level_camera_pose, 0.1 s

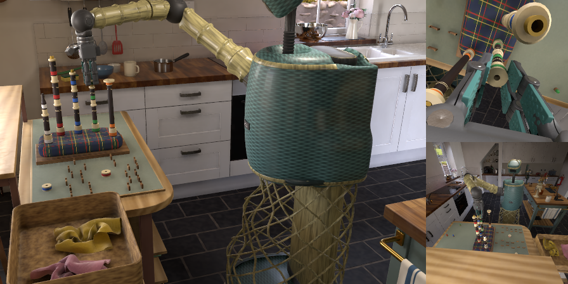R -487 443 1813, 5 100 2, -40 0 92, 24. Base. Camera 741, 0 36 93, 100 -1 0
R378611703505600502460500592024 B500500500

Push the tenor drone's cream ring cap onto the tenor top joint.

R378612703502600501460500592000
